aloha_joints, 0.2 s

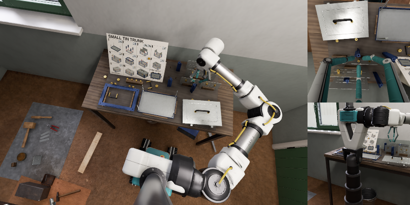R joints 86 34 -78 101 87 -100 -2, 596 -112 185, 0 0 -100, 37 93 0, 28, tips 0 -22 199, 17 10 200, -17 10 200. Torso joints 402. Base. Camera 44 10 1051, 34 11 -93, 29 -96 0
[1.495, 0.589, -1.355, 1.757, 1.522, -1.749, -0.032, 0.16, 0.000, -0.022, 0.199, 0.017, 0.010, 0.200, -0.017, 0.010, 0.200, 0.402, 0.000, 0.000, 0.000]

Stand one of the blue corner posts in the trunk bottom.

[1.441, 0.593, -1.381, 1.758, 1.467, -1.701, -0.041, 0.10, 0.000, -0.021, 0.199, 0.014, 0.008, 0.199, -0.014, 0.008, 0.199, 0.402, 0.000, 0.000, 0.000]
